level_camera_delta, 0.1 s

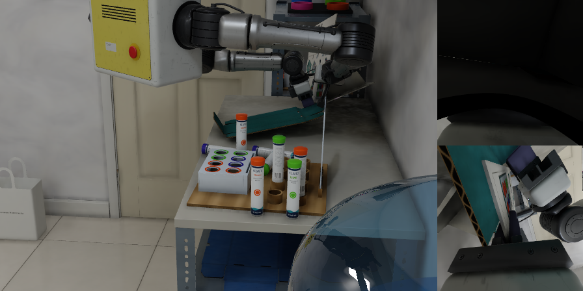R 360 488 2037, -6 38 92, -99 -15 0, 3. L 322 602 2086, 37 93 0, -3 1 -100, 8. Base. Camera 1528, 0 34 94, 100 0 0

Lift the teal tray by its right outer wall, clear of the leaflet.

R500501505500501499497 L501499491499502500492 B500500500
